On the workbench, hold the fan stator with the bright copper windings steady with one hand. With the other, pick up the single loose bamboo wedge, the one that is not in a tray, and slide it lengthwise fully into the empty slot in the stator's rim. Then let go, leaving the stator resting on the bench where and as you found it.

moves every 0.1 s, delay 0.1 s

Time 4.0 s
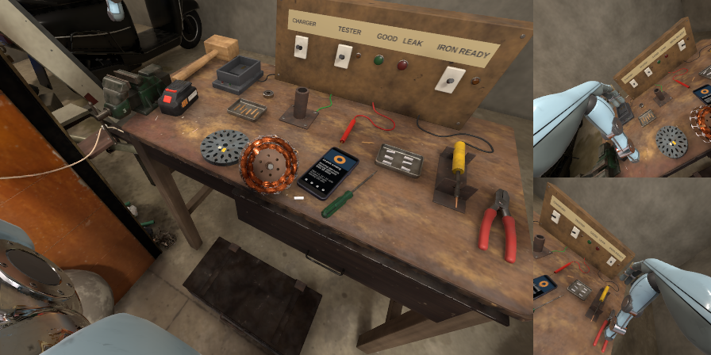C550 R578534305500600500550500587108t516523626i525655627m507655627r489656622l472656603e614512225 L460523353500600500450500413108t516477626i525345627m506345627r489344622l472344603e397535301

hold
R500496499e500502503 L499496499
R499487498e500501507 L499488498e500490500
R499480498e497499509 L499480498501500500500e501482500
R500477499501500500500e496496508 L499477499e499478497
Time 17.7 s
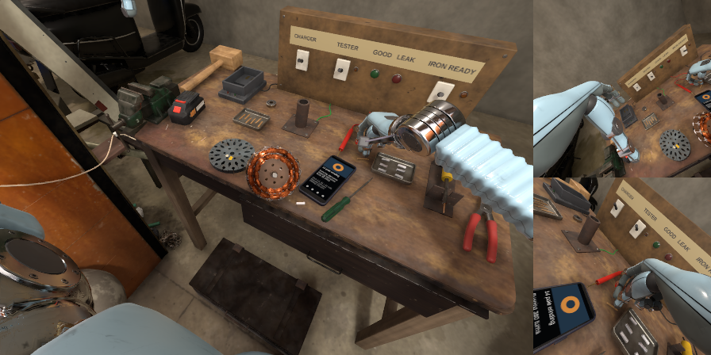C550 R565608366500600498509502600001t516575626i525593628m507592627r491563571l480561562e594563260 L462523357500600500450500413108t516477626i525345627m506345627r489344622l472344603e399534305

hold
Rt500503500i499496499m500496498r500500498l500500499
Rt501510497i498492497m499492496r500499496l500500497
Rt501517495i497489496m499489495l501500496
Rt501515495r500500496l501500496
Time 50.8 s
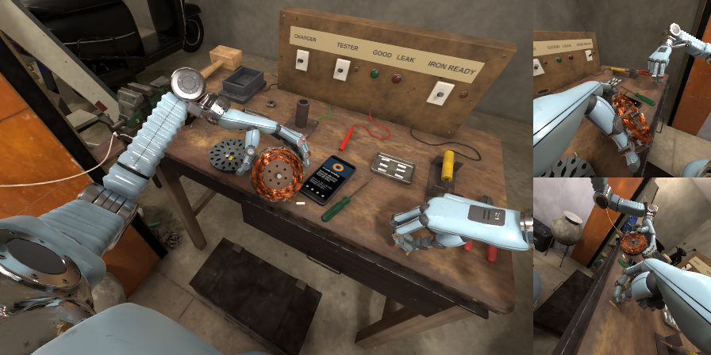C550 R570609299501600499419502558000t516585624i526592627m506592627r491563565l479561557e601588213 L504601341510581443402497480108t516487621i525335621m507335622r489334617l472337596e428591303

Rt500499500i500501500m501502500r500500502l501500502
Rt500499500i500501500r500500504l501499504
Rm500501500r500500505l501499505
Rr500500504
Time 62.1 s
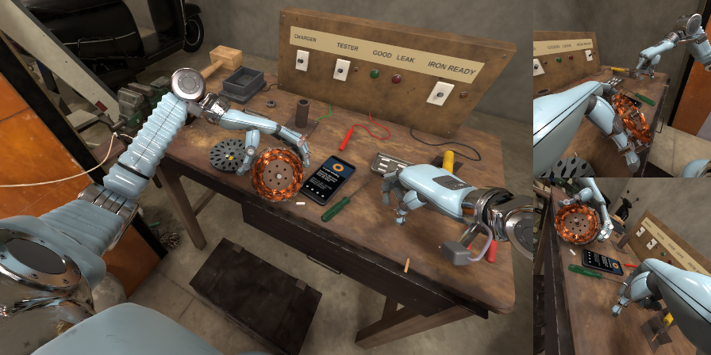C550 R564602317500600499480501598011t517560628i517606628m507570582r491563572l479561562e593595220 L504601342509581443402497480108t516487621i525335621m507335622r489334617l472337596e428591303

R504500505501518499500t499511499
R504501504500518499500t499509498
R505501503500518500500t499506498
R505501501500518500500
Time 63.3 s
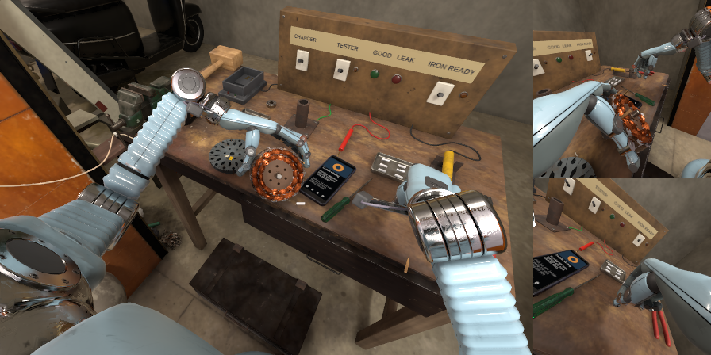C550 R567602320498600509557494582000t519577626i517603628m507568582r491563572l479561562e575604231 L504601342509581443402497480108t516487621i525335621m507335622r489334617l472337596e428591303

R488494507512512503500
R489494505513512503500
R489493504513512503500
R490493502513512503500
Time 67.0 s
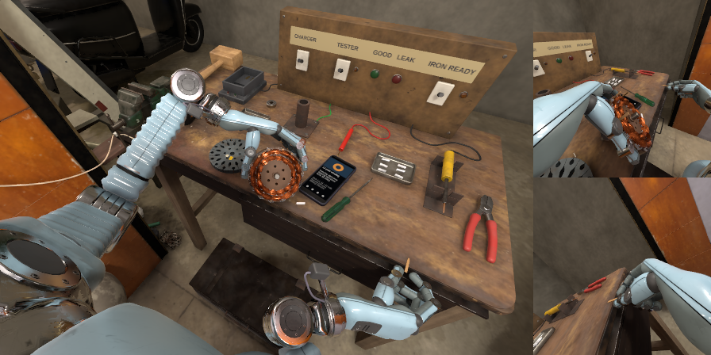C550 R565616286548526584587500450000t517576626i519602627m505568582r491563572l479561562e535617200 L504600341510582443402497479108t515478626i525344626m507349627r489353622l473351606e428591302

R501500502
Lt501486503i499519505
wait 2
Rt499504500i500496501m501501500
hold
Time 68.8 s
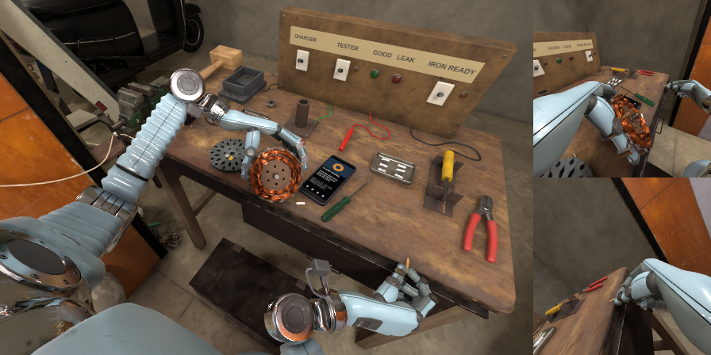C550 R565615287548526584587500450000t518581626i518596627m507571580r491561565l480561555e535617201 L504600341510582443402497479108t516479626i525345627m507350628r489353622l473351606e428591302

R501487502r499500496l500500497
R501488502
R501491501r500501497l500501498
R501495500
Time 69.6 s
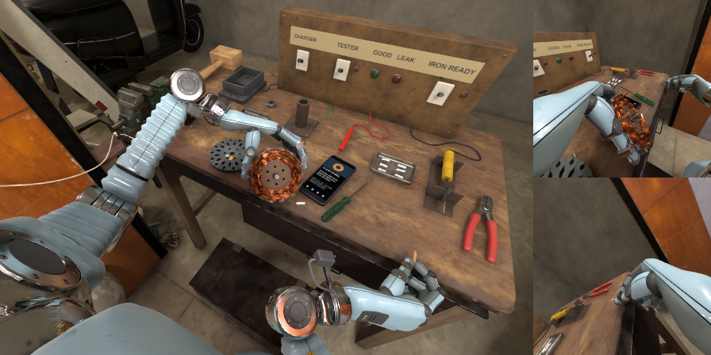C550 R566610288549525583586499450000t518582626i518597627m507571580r490563559l478563551e535617203 L504600341510582443402497479108t516479626i525345627m507350628r489353622l473351606e428591302

Rt498509497r500502499
R495495502
R487485504499499499500e496499509
R482481507497496496500
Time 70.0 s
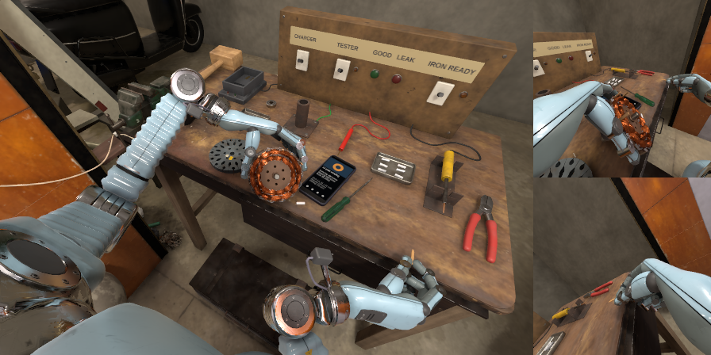C550 R564608289548526584587499450000t518581626i519596627m506571580r490564558l478563551e534617204 L504600341510582443402497479108t516479626i525345627m507350628r489353622l473351606e427591302

R481485510494492492500
R482491511492489489500
R484493511491489488500
R485494511491489489500
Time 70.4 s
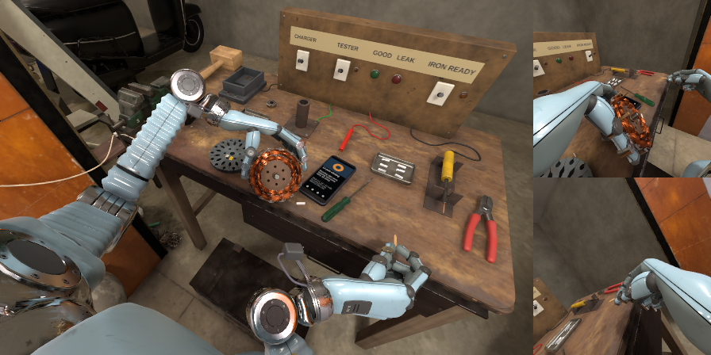C550 R556602293541529587591483462000t518581626i519597627m506571580r490564558l478563551e534617206 L504601341510582443402497479108t516479626i525345627m507350628r489353622l473351606e428591302

R485496510491489489500
R486496510492489489500
R486495510492489489500
R485495510491489489500 Lt500487503i498521505m500512502
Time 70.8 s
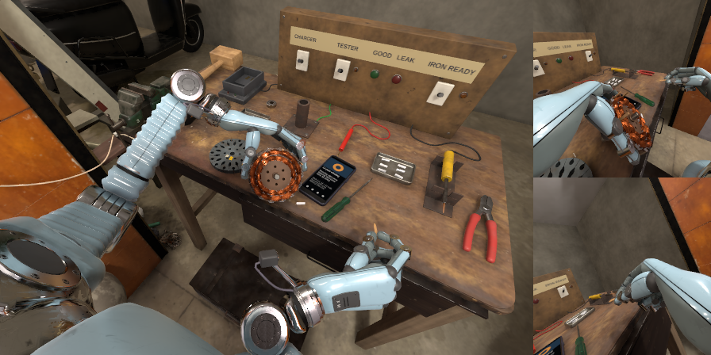C550 R549600298532535588591463481000t518581626i519597627m506571580r490564558l478563551e538617205 L504601341510582443402497479108t516479626i525345627m507350628r489353622l473351606e428591302

R485495510491488489500
R485495511491488489500
R486494511492489489500e515500503
R485495510492489489500e516499504
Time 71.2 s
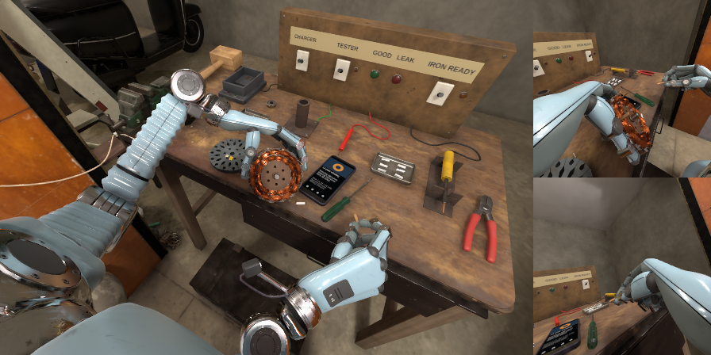C550 R541598303523542587585447503000t518581626i519597627m506571580r490564558l478563551e543617205 L504601341510582443402497479108t516479626i525345627m507350628r489353622l473351606e428591302

R485495510491489489500
R485495511491489489500
R485495511492489489500
R485494511492489489500
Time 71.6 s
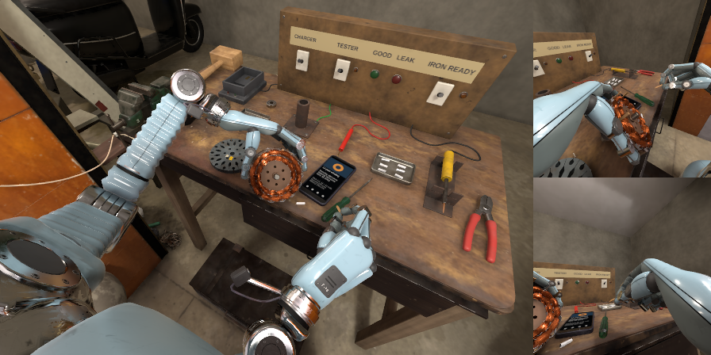C550 R534596308517551584572435524000t518581626i519597627m506571580r490564558l478563551e549617206 L504601341510582443402497479108t516479626i525345627m507350628r489353622l473351606e428591302

R485494511491488489500
R485494511491488489500
R485495511491489489500
R485499514492490490500
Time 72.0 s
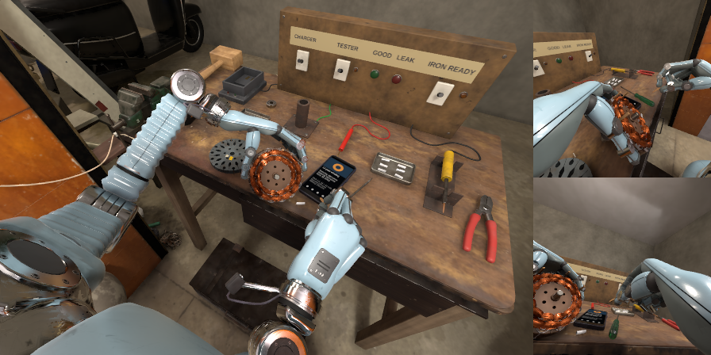C550 R527594312512560579554429545000t518581626i519597627m506571580r490564558l478563551e554616209 L504601341510582443402497479108t516479626i525345627m507350628r489353622l473351606e428591302

R487505520494491491500e509497518
R490511522496494494500e506497519
R494512520
R497509513
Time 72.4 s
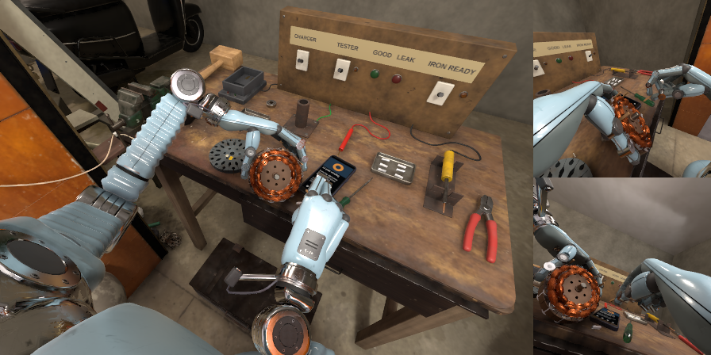C550 R521598322511565575540428556000t518581626i519597627m506571580r490564558l478563551e557614217 L504600341510582443402497479108t516479626i525345627m507350628r489353622l473351606e427591302

R499504505
hold
hold
R500500501 Li499522506m500512503
R499501502
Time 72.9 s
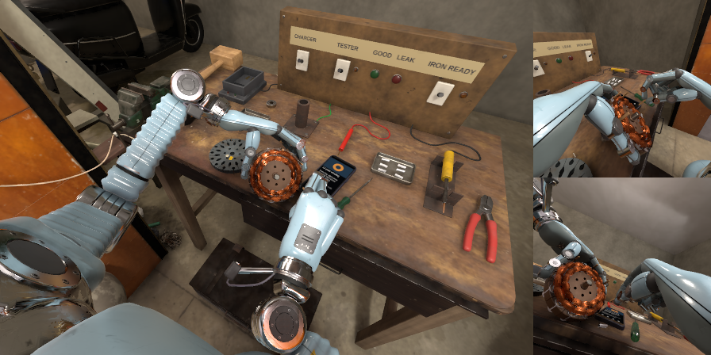C550 R521599323511565575540428556000t518581626i519597627m506571580r490564558l478563551e556614217 L504600341510582443402497479108t516479626i525345627m507350628r489353622l473351606e427591302

hold
hold
hold
R499501502
R498503503501500499500
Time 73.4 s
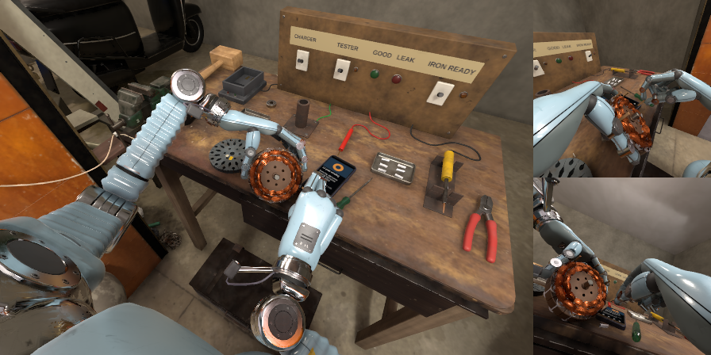C550 R521600324511565575540428556000t518581626i519597627m506571580r490564558l478563551e556614218 L504600341510582443402497479108t516479626i526345627m507350629r489353622l473351606e427591302

R498503504502501499500t497509496i501489496
R498503504
R499502503501501500500
R500502502
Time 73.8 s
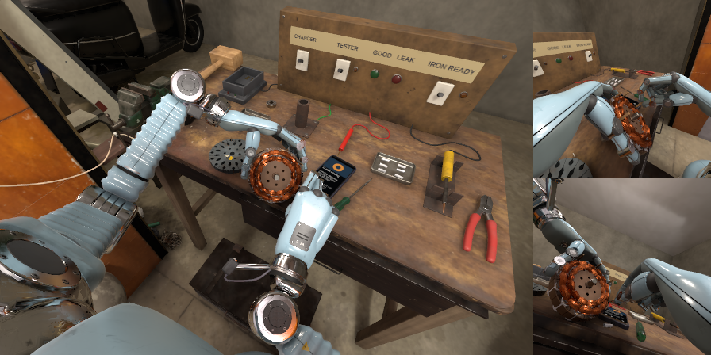C550 R520601326512563577540426554000t518582626i518597627m506570581r490564558l478563551e555614219 L504600340510582443402497479108t516479626i526345627m507350629r489353622l473351606e427591302

hold
R500501501
hold
R500500500
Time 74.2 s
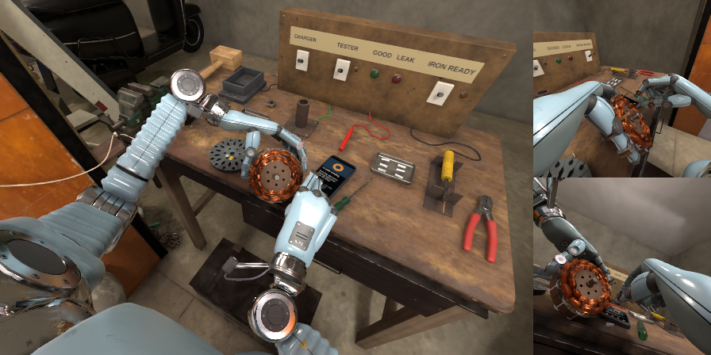C550 R520601326513563577541426554000t518582626i518597627m506570581r490564558l478563551e554614220 L504600340510582443402497479108t516479626i526345627m507350629r489353622l473351606e427591302

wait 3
R500501500
hold
R500501501
R500501501
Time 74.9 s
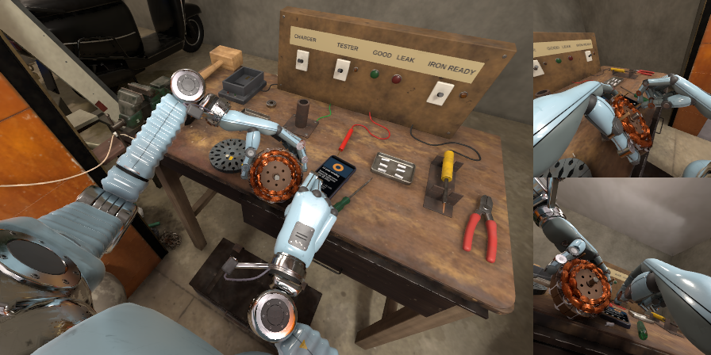C550 R520602326513563577541426554000t518582626i518597627m506570581r490564558l478563551e554614220 L504600340510582443402497479108t516479626i526345627m507350629r489353622l473351606e427591302

R500501501
R499501502
hold
R500501501
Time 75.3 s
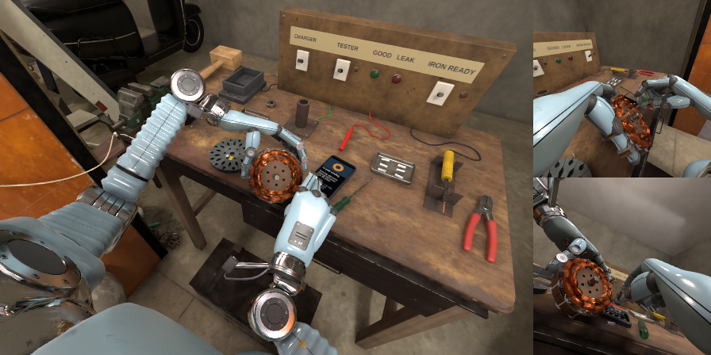C550 R520602327513563577541426554000t518582626i518597627m506570581r490564558l478563551e554614220 L504600340510582443402497479108t516479626i526345627m507350629r489353622l473351606e427591302

R500501501
hold
hold
hold
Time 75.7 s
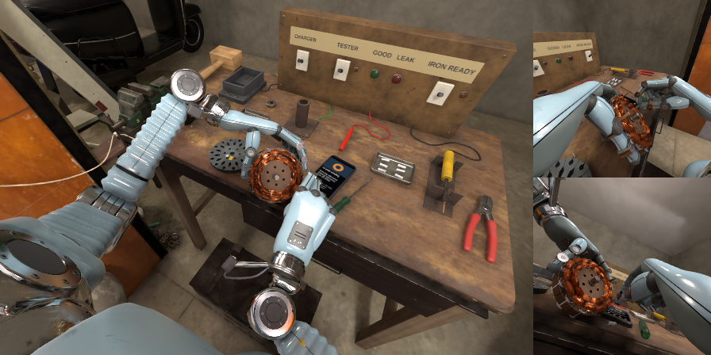C550 R519602327513563577541426554000t518582626i518597627m506570581r490564558l478563551e554614220 L504600340510582443402497479108t516479626i526345627m507350629r489353622l473351606e427591302

R500501501t496508496i502488496m501499496
R500501502
hold
R500501501 Li498523506
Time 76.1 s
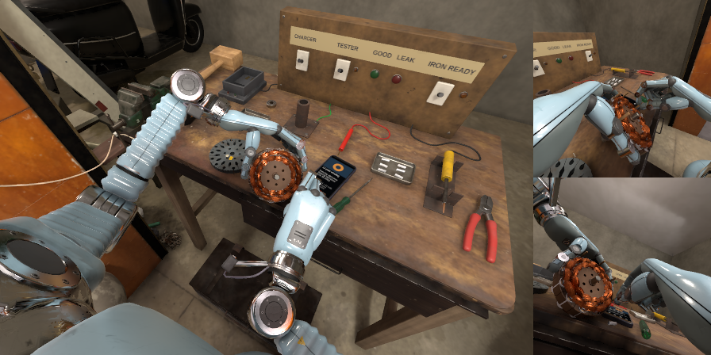C550 R519603327513563577541426554000t518582625i518596627m506569581r490564558l478563551e554614220 L504600341510582444402497479108t516479626i525345627m507350629r489353622l473351606e427591302

R500502502
hold
hold
hold
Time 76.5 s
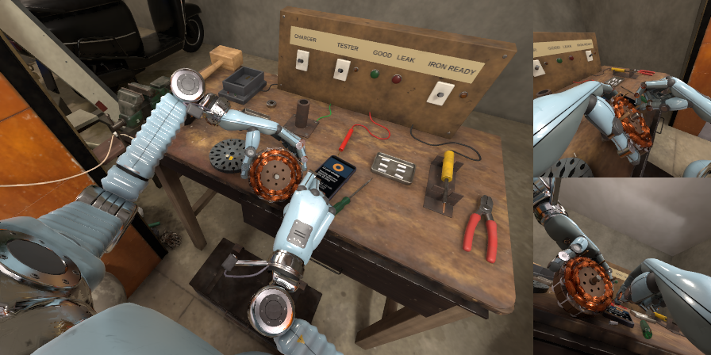C550 R519603328513563577541426554000t518582625i518596627m506569581r490564558l478563551e553614221 L504600341510582444402497479108t516479626i525345627m506350629r489353622l473351606e427591302

hold
R500501501 L501501499
R500501502
R500501502
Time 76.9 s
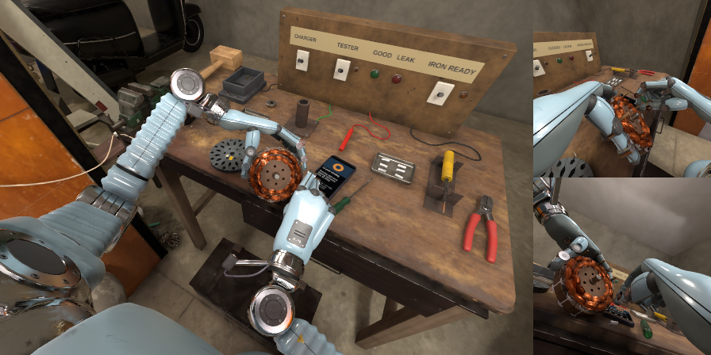C550 R519603328513563577541426554000t518582625i518596627m506569581r490564558l478563551e553614221 L504600341510582444402497479108t516479626i525345627m506350629r489353622l473351606e428591303

hold
R500501502
hold
R500501501
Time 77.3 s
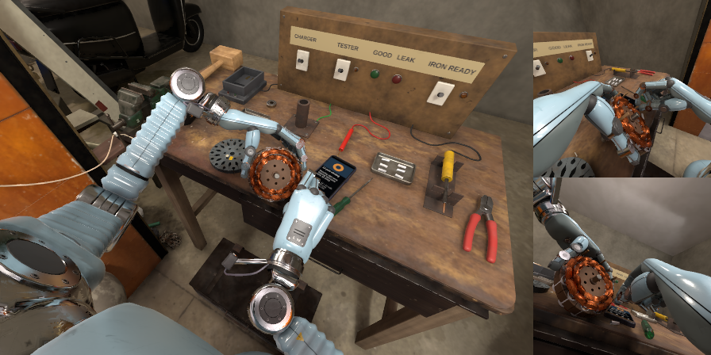C550 R519603329513563577541426554000t518582625i518596627m506569581r490564558l478563551e553614221 L504600341510582444402497478108t516479626i524345627m506350629r489353622l473351606e428591303

hold
hold
R500501501
R500501502
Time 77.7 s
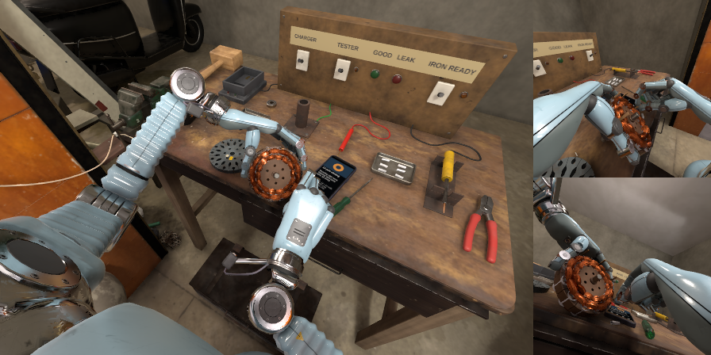C550 R519603329513563577541426554000t518582625i518596627m506569581r490564558l478563551e553614221 L504600341510582444402497478108t515479626i524345627m506350629r489353622l473351606e428591303

R500501502
R500501502
R500502502
R501502503
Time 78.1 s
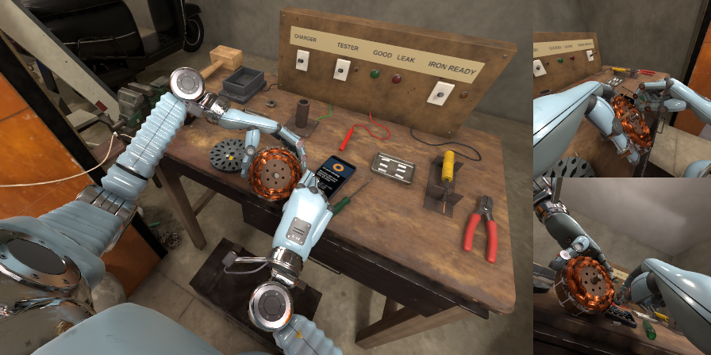C550 R519603330513563577541426554000t518582625i518596627m506569581r490564558l478563551e553614222 L504600341510582444402497478108t515479626i524345627m506350629r489353622l473351606e428591303

Rt495508497m501499496
R500501501
hold
hold
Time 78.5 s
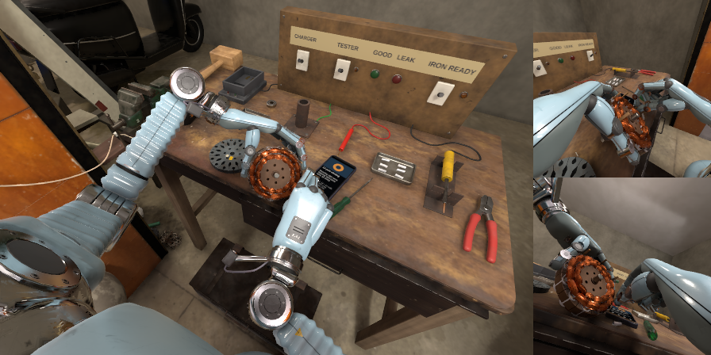C550 R519604330513563577541426554000t516580626i518595626m506569580r490564558l478563551e553614222 L504600341510582444402497478108t515479626i524345627m506350629r489353622l473351606e428591303

hold
Rt498505498i500495499m500499498
Rt500501500i500500501m500499500
Rt500498500i500502500
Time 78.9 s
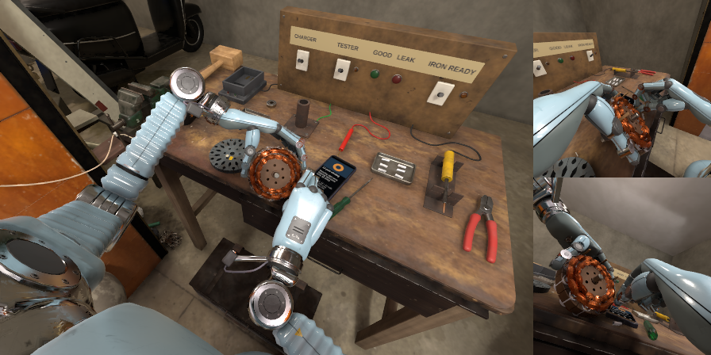C550 R519604330513563577541426554000t517580626i518596627m506569580r490564558l478563551e553614222 L504600341510582444402497478108t515479626i524345627m506350629r489353622l473351606e428591303

Rt500496501i500504500
Rt499495500i499507500r500500502l500500502
Rt500501498i498507500m501500500r500496505l501498506
Rt499499499m501500500r500499508l501499504
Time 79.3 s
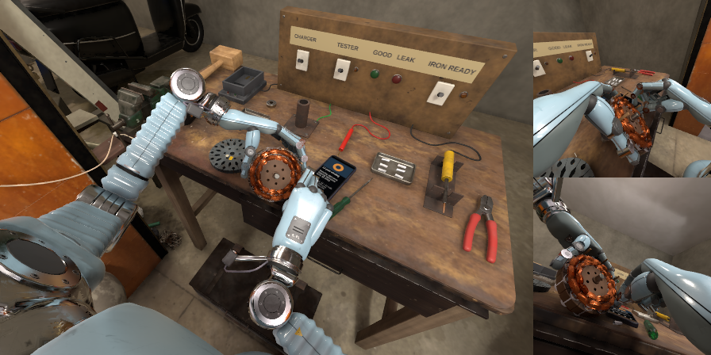C550 R519604330513563577541426554000t517574627i518602627m506569581r491564559l478563552e553614222 L504600341510582444402497479108t515479626i525345627m506350629r489353622l473351606e428591302

Rt499499500i499501501r500500505l502499507
Rt498497500r500500503l501501504
Rt498496500m500499500r500500503l501500502
R501496495499499501500t498495499l501500502
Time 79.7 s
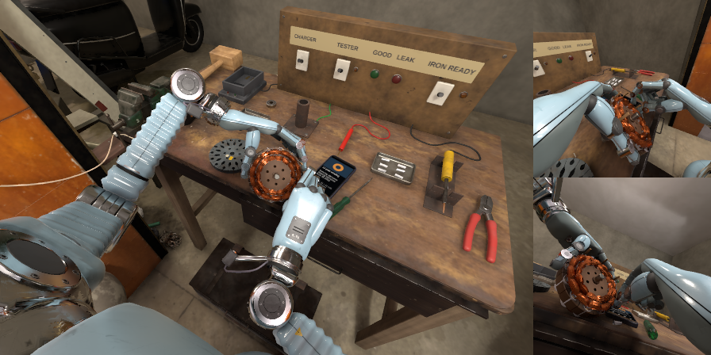C550 R519604330513563577541426554000t518574627i517604628m507568582r491563566l479562559e553614222 L504600341510582444402497479108t515479626i525345627m506350629r489353622l473351606e428591302

R503490487496497503500t497495499r500500503
R504489484494494504500t499500500r500500503
R503493490492492506500t500503500r500500503l501500502e516498492
R502497495490492507500
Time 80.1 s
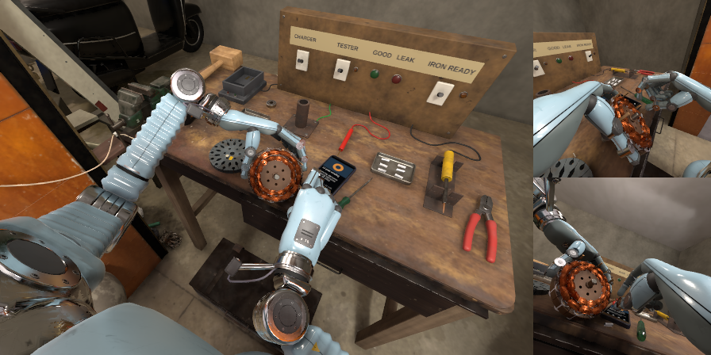C550 R520601325505569573540432562000t515570626i517604628m507569581r491562569l479561561e556614218 L504600341510582443402497479108t516479626i525345627m507350629r489353622l473351606e428591302

R502498496490491507500r499501502
R501498495490491507500l501499501
R501497496490491507500
R501499498490491506500
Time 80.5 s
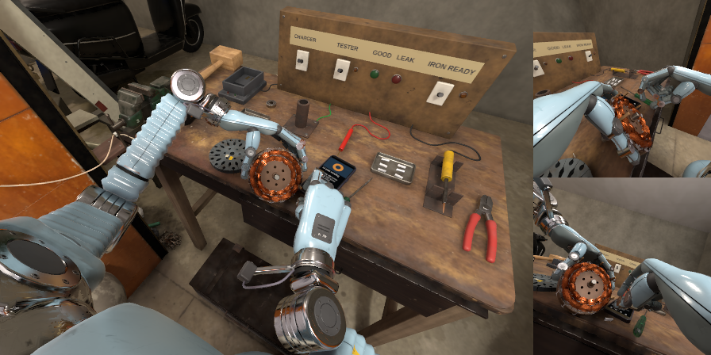C550 R519600323487579560537448577000t516572626i517604628m507569581r490563571l479561563e562613217 L504600341510582443402497479108t516479626i525345627m507350629r489353622l473351606e427591302

R501502500491492506500
R500502501493494505500
hold
hold
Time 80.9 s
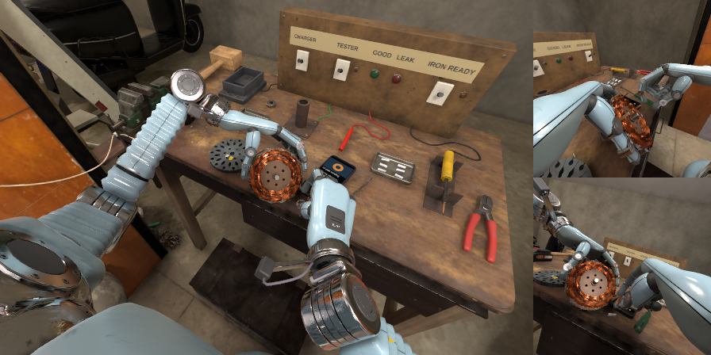C550 R519601322475584548532460586000t516572626i517604628m507569581r490563572l480560563e569610219 L504600340510582443402497479108t516479626i525345627m507350629r489353622l473351606e427591302

hold
R499501501
R499503501e503499501
R499504501
R500503501
